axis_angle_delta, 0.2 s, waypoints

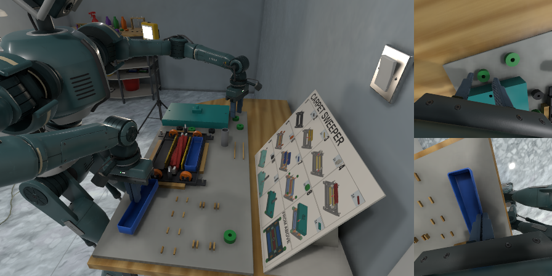R 303 -231 50, 0 0 -100, -100 9 0, 2. L 564 293 48, 0 0 -100, -50 -87 0, 42. Base. Camera 553 -662 543, -10 83 -55, 99 12 0

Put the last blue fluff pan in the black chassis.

right position: -0.1 2.2 2.9; rotation: 0.01 0.10 0.99 0.8; gripper: 0.0
left position: 0.0 0.0 0.0
